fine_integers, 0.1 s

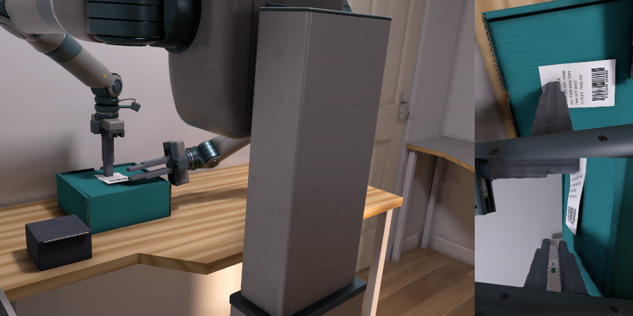R 518 -16 140, 5 100 -8, -18 -7 -98, 14. L 640 -3 112, 0 0 -100, -100 5 0, 0. Base. Camera -570 583 547, 71 -65 -27, -66 -75 6
51790,-1648,13969,-16456,1832,989,1424,63960,-304,11248,-21707,22709,35,0,0,0,0

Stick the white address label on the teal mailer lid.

51815,-1613,13881,-16478,1802,939,1424,63972,-268,10852,-21705,22706,-13,43,1,6,3
